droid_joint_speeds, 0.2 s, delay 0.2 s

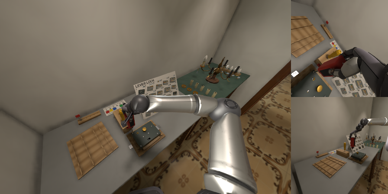R joints 100 41 86 119 69 64 -127, 462 21 1066, 1 -1 -100, 84 54 0, 35, tips 17 14 105, 17 62 105, 4 62 105, -10 61 102. Torso joints 833. Base. Camera 134 -16 1512, 72 -13 -68, -17 -98 0

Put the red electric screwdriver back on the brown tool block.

[0.00, -0.01, 0.00, -0.04, 0.06, -0.03, -0.11, 0.74, -0.009, -0.004, 0.000, 0.000, 0.000, 0.000, 0.000, 0.000, 0.000, 0.000, 0.000, 0.000, 0.000, 0.000, 0.000, 0.00]
